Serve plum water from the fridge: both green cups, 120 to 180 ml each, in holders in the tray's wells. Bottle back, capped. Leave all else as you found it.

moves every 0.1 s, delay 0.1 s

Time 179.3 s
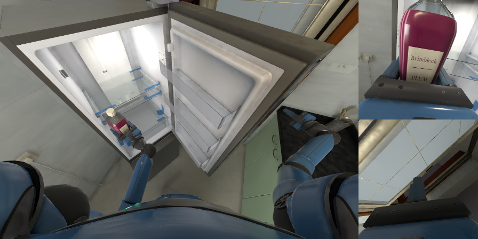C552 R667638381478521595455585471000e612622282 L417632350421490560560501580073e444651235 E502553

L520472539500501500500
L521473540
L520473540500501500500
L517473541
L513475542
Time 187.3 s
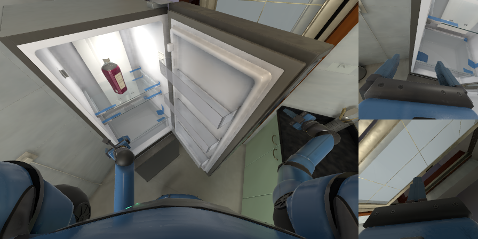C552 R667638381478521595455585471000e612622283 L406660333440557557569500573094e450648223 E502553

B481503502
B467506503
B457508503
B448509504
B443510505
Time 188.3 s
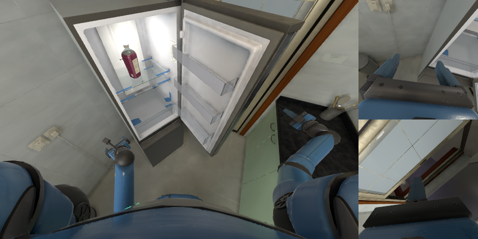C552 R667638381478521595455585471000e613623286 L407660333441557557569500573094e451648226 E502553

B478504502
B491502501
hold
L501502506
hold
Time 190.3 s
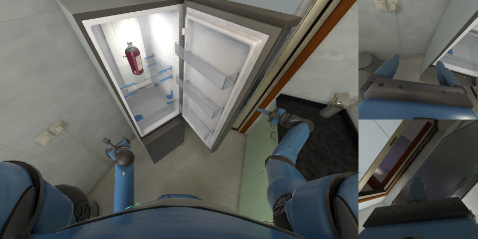C552 R627645389440529575465574443000e604625290 L406660333440557557569500573094e450648223 E502553

R446507508495484504500
R448506503496486504500
R452505498496489503500
R457504491497493501500
R461502485499496500500
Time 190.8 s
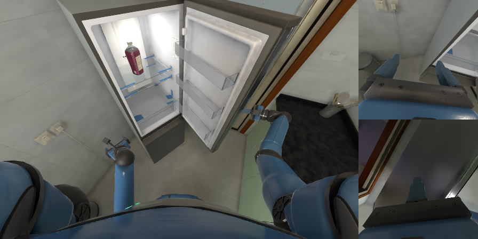C552 R598649391422531554477566429000e596625297 L406660333440557557569500573094e450648223 E502553

R464500480
R465499477
R461499475501501499500
R458499474
R455500474501501498500
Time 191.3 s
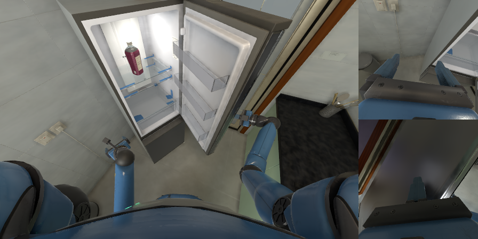C552 R578649379422532554479567429000e580640284 L406660333440557557569500573094e450648223 E502553

R453500475501502498500
R452500476501502498500
R451500478501502498500
R451500480501502498500
R450500482501502498500
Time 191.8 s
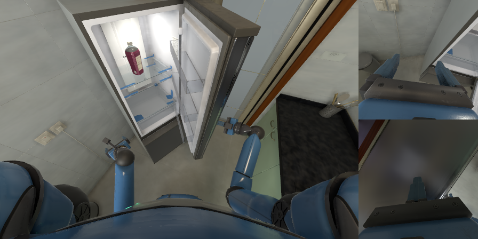C552 R552649366426535557479569431000e564650264 L406660333440557557569500573094e450648223 E502553

R449500485500502498500
R448500488500501498500
R448500491501501498500
R447500493501502498500
R447500495500502498500
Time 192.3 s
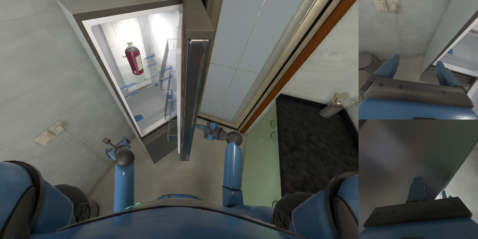C552 R523649359430538561479570432000e555652249 L406660333440557557569500573094e450648223 E502553

R447500498500502498500
R447500501501502498500
R447500503501502498500
R446500506500502498500
R447500509500502498500
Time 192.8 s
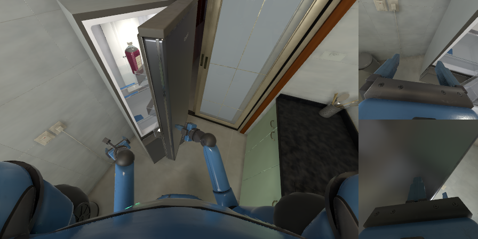C552 R493649358435540564479572434000e555652248 L406660333440557557569500573094e450648223 E502553

R447500512500502497500
R448500514500502497500
R450500516500501498500
R453500517501501498500
R456500519500502498500
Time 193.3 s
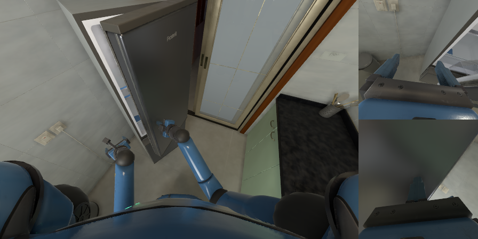C552 R465650365439543567480573435000e545650262 L406660333440557557569500573094e450648223 E502553

R459499520500502498500
R462499520500502498500
R465500519500501498500
R467500518500501498500
R471500518500502498500
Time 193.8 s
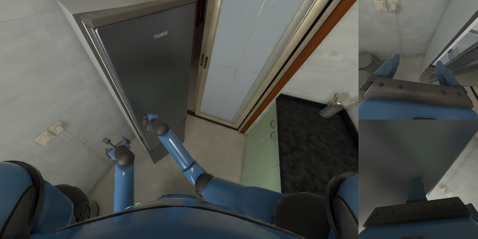C552 R445649375442544568481574436000e530644276 L406660333440557557569500573094e450648223 E502553

R474500517
R477500516500501499500
R481500514500501499500
R485499512500501499500
R489499510
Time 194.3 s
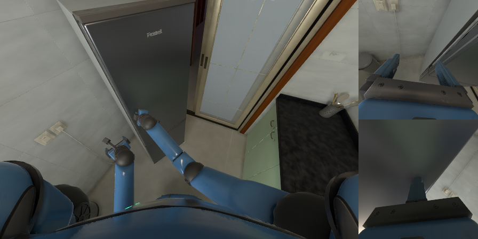C552 R430650384445546570481575436000e518635285 L406660333440557557569500573094e451648223 E502553

R491499509500500499500
R491500508
R491500508500501499500
R492500507
R494499505
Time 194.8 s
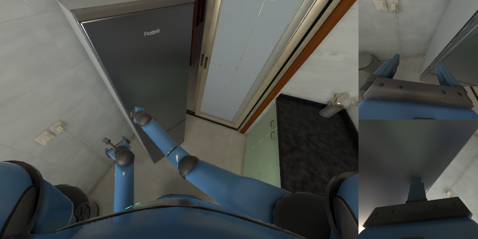C552 R425650389447547571481575436000e512628291 L406660333440557557569500573094e450648223 E502553

R494499505
hold
hold
R501499495500500500540
R510499484500500500540
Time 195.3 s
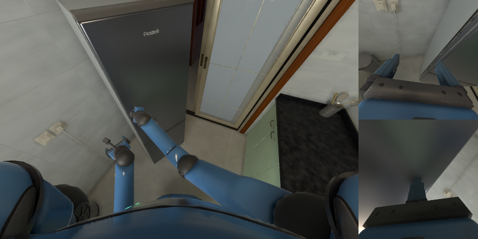C552 R424649389447547571481575436000e510627291 L406660333440557557569500573094e450648223 E502553

R524502476500501500540
R536502475500502500540
R547506485500504499540
R554510498500505498540
R557512504499506498500
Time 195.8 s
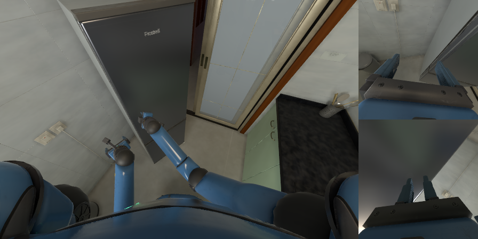C552 R442651380451548573480575437035e522639281 L406660333441557557569500573094e450648223 E502553

R556513504499507498500
R555512501500507497500
R555510497499507498500
R556507493499507498500
R557506491499507497500
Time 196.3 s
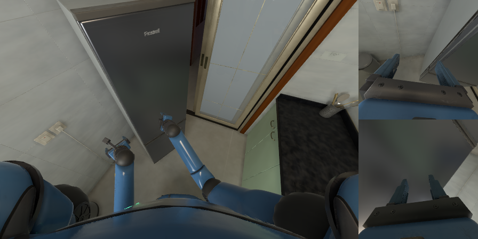C552 R473658379462551577475575438053e538647271 L407661332441557557569500573094e451648222 E502553

R556506488499507498500
R555505486499507498500
R554503484499507498500
R553502481499508498500
R551500477499508497500
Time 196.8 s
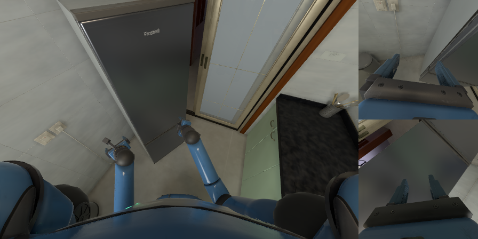C552 R503660372474554580470574441053e550651257 L406660333441557557569500573094e450648223 E502553

R550498474499507497500
R549496472498507498500
R547496471498508498500
R538496475499507498500
R527496481499505498500
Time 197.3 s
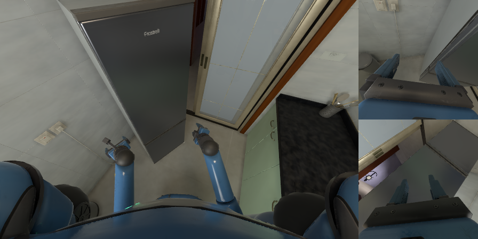C552 R529659358487557581465574443053e557652239 L406660333440557557569500573094e450648223 E502553

R515497490
R505499497
hold
hold
hold
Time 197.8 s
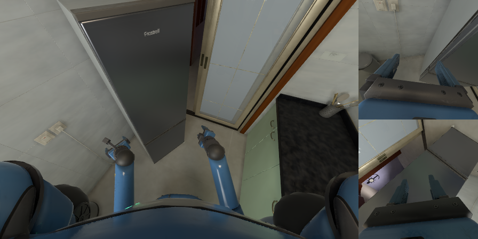C552 R535658354491557581464574443053e559651233 L406660333441557557569500573094e451648223 E502553

hold
hold
hold
hold
hold
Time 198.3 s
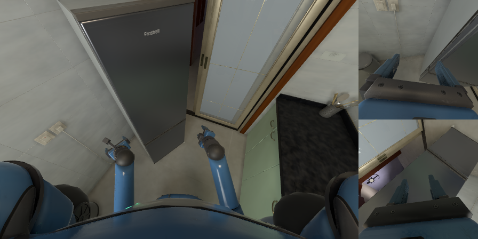C552 R535658354491557581464574444053e559651233 L406660333440557557569500573094e450648223 E502553

hold
hold
hold
hold
hold
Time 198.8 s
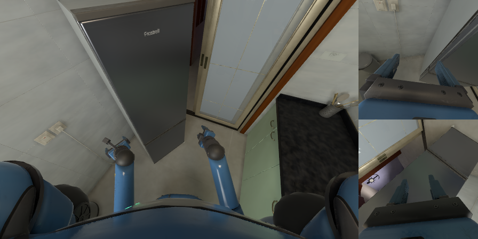C552 R535658354491557581464574444053e559651233 L406660333440557557569500573094e450648223 E502553

hold
hold
hold
hold
hold
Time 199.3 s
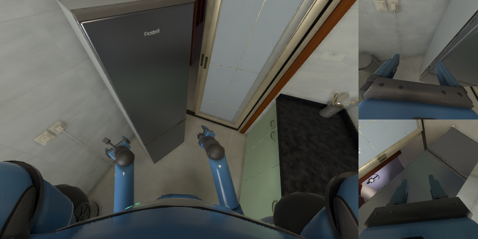C552 R535658354491557581464574444053e559651233 L406660333440557557569500573094e450648223 E502553

done
